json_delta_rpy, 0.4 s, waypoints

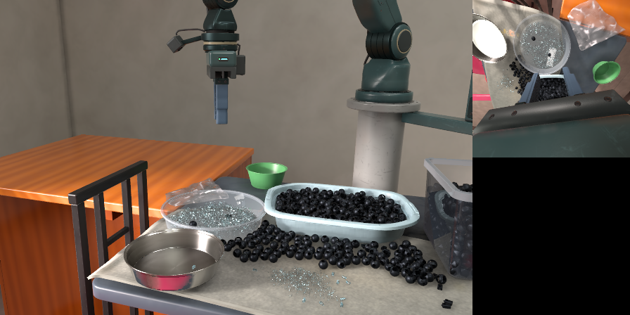R 476 49 215, 0 0 -100, -34 -94 0, 45. Camera 803 761 334, -44 -86 -25, -89 45 1

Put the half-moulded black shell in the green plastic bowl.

{"arm": {"position": {"x": -12.6, "y": 14.1, "z": -152.3}, "rotation": {"roll": 0.1, "pitch": -0.2, "yaw": -22.2}, "grip": 0.26}}
